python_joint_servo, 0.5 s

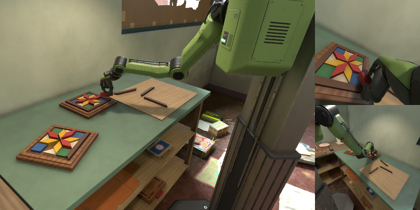R joints 17 29 74 -65 51, 548 -458 69, 4 0 -100, 61 -79 2, 13, tips 17 27 107, 18 65 108, 6 44 64, -10 42 57. Torso joints 827. Base. Camera 408 603 572, -13 -87 -47, -99 10 9
arm.servo_j([0.295, 0.502, 1.291, -1.138, 0.892])
arm.gripper.move(0.013)
arm.move_thumb(0.017, 0.027, 0.107)
arm.move_index(0.018, 0.065, 0.108)
arm.move_middle(0.006, 0.044, 0.064)
arm.move_ring(-0.010, 0.042, 0.057)
torso.move(0.827)
base.move(0.000, 0.000, 0.000)

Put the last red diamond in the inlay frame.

arm.servo_j([0.294, 0.501, 1.292, -1.135, 0.885])
arm.gripper.move(0.000)
arm.move_thumb(0.017, 0.030, 0.105)
arm.move_index(0.019, 0.060, 0.107)
arm.move_ring(-0.010, 0.041, 0.058)
base.move(0.000, 0.000, 0.307)
